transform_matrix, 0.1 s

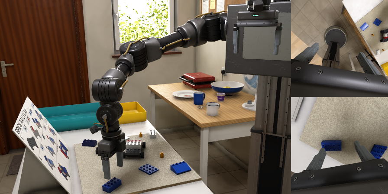R 595 -396 66, -1 0 -100, -98 -20 0, 80. L 316 -15 465, 0 0 -100, 0 -100 0, 110. Base. Camera 1257 219 560, -79 -56 -25, -57 82 -3
right matrix: 0.203 -0.979 -0.006 0.595 -0.979 -0.203 0.005 -0.396 -0.006 0.005 -1.000 0.066; gripper: 0.080
left matrix: 1.000 0.001 0.001 0.316 0.001 -1.000 0.001 -0.015 0.001 -0.001 -1.000 0.465; gripper: 0.110
base: 0.000 0.000 0.000

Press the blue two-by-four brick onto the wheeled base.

right matrix: 0.013 -1.000 0.005 0.620 -1.000 -0.013 -0.002 -0.386 0.002 -0.005 -1.000 0.055
left matrix: 1.000 0.001 0.000 0.316 0.001 -1.000 0.000 -0.015 0.000 0.000 -1.000 0.465
